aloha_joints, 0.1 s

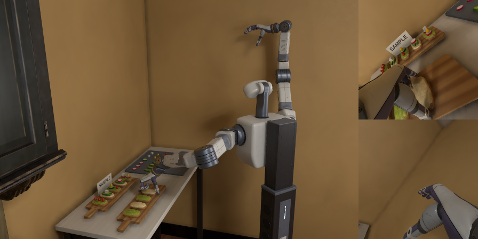R joints 148 19 -29 47 67 -102 11, 376 -179 867, 58 37 -72, 63 36 69, 96, tips 15 -12 123, 21 106 124, 4 106 125, -13 107 122, -28 104 102. L joints 87 131 -108 116 53 -42 50, 234 651 36, 0 0 -100, -69 -72 0, 67, tips 15 10 124, 15 -102 125, 6 -43 74, -10 -40 66, -21 -39 59. Torso joints 694. Base. Camera -1286 1208 871, 86 -44 -25, -45 -89 -2
[1.514, 2.278, -1.889, 2.025, 0.930, -0.730, 0.865, 0.70, 0.015, 0.010, 0.124, 0.015, -0.102, 0.125, 0.006, -0.043, 0.074, -0.010, -0.040, 0.066, -0.021, -0.039, 0.059, 2.576, 0.331, -0.508, 0.812, 1.177, -1.783, 0.190, 1.00, 0.015, -0.012, 0.123, 0.021, 0.106, 0.124, 0.004, 0.106, 0.125, -0.013, 0.107, 0.122, -0.028, 0.104, 0.102, 0.694, 0.000, 0.000, 0.000]

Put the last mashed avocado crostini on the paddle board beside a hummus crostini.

[1.509, 2.292, -1.843, 2.038, 0.972, -0.762, 0.831, 0.70, 0.015, 0.009, 0.124, 0.015, -0.103, 0.124, 0.006, -0.043, 0.074, -0.010, -0.040, 0.066, -0.021, -0.039, 0.059, 2.571, 0.334, -0.507, 0.824, 1.178, -1.785, 0.195, 1.00, 0.015, -0.012, 0.123, 0.021, 0.106, 0.124, 0.004, 0.106, 0.125, -0.013, 0.107, 0.122, -0.028, 0.104, 0.102, 0.695, 0.000, 0.000, 0.000]
